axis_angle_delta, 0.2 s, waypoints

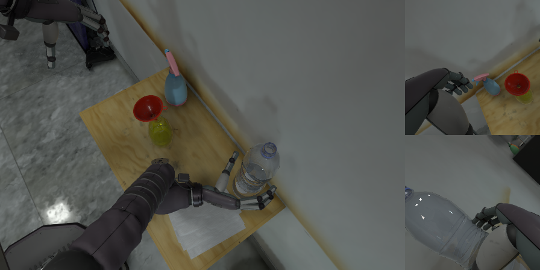R 825 -163 159, 99 11 -1, 11 -99 4, 114, tips 16 -24 137, 21 109 141, 4 109 141, -13 110 136, -28 108 120. L 597 266 365, 0 0 -100, -100 0 0, 114, tips 15 24 137, 21 -109 141, 4 -109 141, -13 -110 136, -28 -111 118. Camera 562 -266 870, 27 34 -90, 82 -57 3

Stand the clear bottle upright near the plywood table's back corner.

right position: -3.0 -0.3 0.1; gripper: 11.4; thumb: 0.0 0.0 0.0; index: 0.0 0.0 0.0; middle: 0.0 0.0 0.0; ring: 0.0 0.0 0.0; little: 0.0 0.3 -0.2
left position: 0.0 0.0 0.0; rotation: 0.44 -0.90 0.02 0.1
